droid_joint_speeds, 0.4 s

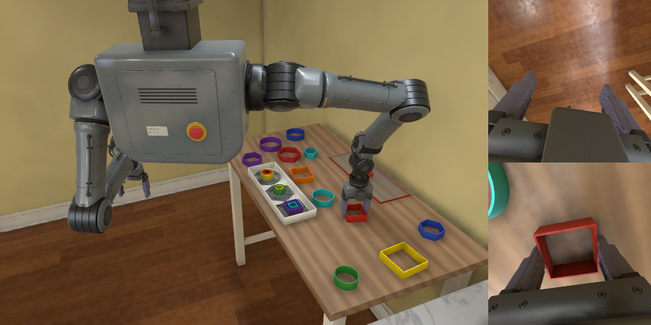R joints 55 78 -105 95 -41 -10 -86, 291 -509 885, 0 0 -100, 16 -99 0, 71. L joints -33 2 6 132 27 -100 -30, 231 317 971, 0 0 -100, 0 -100 0, 94. Torso joints 609. Base. Camera -834 -284 1753, 85 14 -51, 13 -99 -5

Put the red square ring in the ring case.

[0.02, 0.04, 0.02, 0.06, -0.03, -0.04, 0.01, 0.28, 0.00, 0.00, 0.00, 0.00, 0.00, 0.00, 0.00, 0.00, 0.000, 0.000, 0.000, 0.000]
